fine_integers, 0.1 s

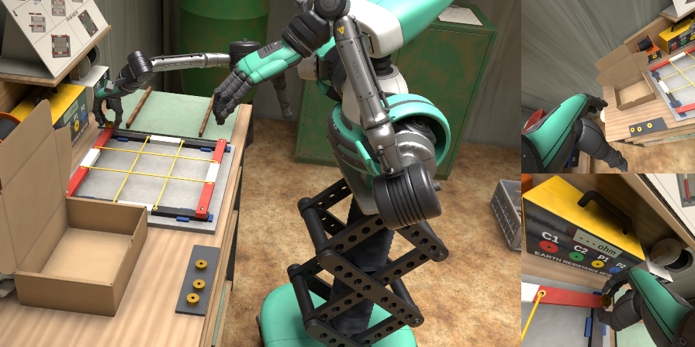R 699 -278 921, -1 -1 -100, 79 -61 0, 30, tips 15 24 124, 24 70 126, 6 69 126, -10 41 62, -21 39 56. L 413 323 1268, 0 0 -100, -100 0 0, 96, tips 15 12 123, 21 -106 124, 4 -106 125, -13 -107 122, -28 -104 102. Base. Camera 589 1151 1701, -20 -81 -55, -98 18 9
69892,-27835,92124,28098,13901,-148,3007,1521,2438,12410,2396,6965,12571,620,6924,12555,-1026,4098,6215,-2145,3945,5636,41273,32281,126799,22204,-22204,52,9600,1502,1201,12308,2111,-10566,12423,398,-10620,12530,-1255,-10691,12154,-2814,-10439,10221,0,0,0

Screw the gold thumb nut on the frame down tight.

69827,-27812,92182,23974,20169,-122,3056,1534,2410,12413,2397,6904,12496,618,6935,12552,-1030,4141,6382,-2145,3945,5836,41268,32326,126788,22210,-22205,48,9600,1502,1201,12308,2111,-10566,12423,398,-10620,12530,-1255,-10691,12154,-2814,-10439,10221,6,-6,0
